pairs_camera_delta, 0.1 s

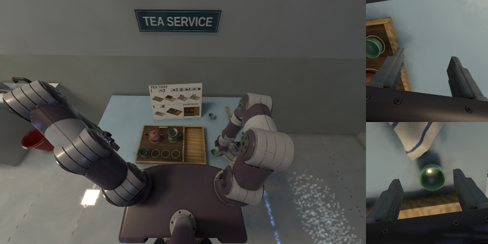R 250 188 852, 0 54 84, -4 84 -54, 78. L -436 151 748, 1 55 84, -95 -27 18, 68. Base. Head 0 57. Camera 907, 0 -54 -84

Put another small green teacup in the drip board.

R: position x=-5 y=+6 z=+8 rotation rx=+0.0 ry=+0.1 rz=+0.0 | L: position x=+0 y=+0 z=+0 | base forward=+0 left=+0 turn_left=+0.0
